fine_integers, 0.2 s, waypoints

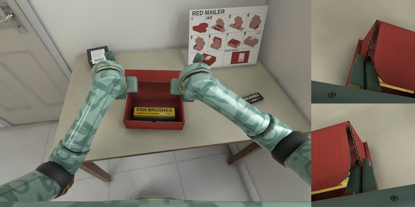R 500 -106 176, 56 -3 -83, -6 -100 0, 2. L 509 114 177, 57 0 -82, 3 -100 2, 2. Base. Head 0 55. Camera 129 0 619, 57 0 -82, 0 -100 0
49994,-10622,17560,29865,-944,9249,219,50931,11366,17708,29876,500,9381,220,0,0,0,3,9590

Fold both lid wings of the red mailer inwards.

48599,-10112,16212,28966,-2117,11490,0,49490,11008,16327,29018,1724,11428,0,-29,3,-6,33,9596
